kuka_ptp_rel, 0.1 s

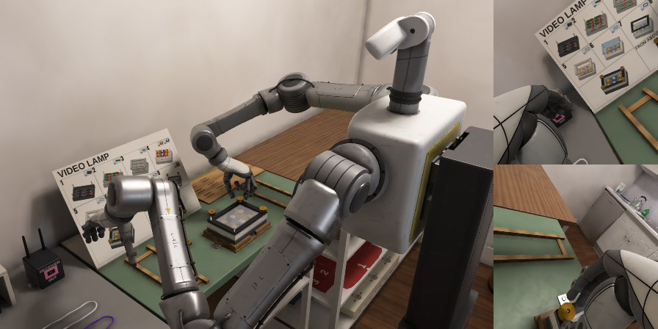R joints 86 21 -98 61 -71 103 13, 559 -48 89, -1 0 -100, -76 -65 1, 27, tips 15 29 134, 25 72 136, 7 73 135, -11 43 70. L joints 9 46 6 128 42 -93 25, 541 440 162, 0 0 -100, -100 0 0, 104, tips 7 24 126, 25 -126 126, 7 -126 127, -11 -127 123. Torso joints 795. Base. Camera -246 914 830, 56 -70 -45, -78 -63 1

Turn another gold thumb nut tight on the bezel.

R: PTP_REL {A1 1.69, A2 -0.12, A3 -1.15, A4 4.10, A5 -4.78, A6 -1.24, A7 -7.56}
R: GRIP(27.5)
